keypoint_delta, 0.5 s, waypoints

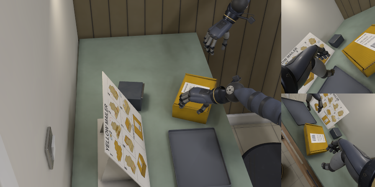R 336 1013 1469, -1 100 0, -86 -1 -52, 50, tips 15 14 125, 21 79 126, 4 79 125, -13 80 122, -28 82 109. L 193 1064 1146, -27 95 15, 83 31 -46, 50, tips 15 -14 124, 21 -79 126, 4 -80 125, -12 -80 122, -28 -81 109. Base. Camera 2017, -1 65 76, 100 1 0

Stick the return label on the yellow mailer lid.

R498500499498500498505501502t500500500i500500500m500500500r500501500l500501499 L499500500501501499501501499t500500500i501500500m500500500r500500500l500500500
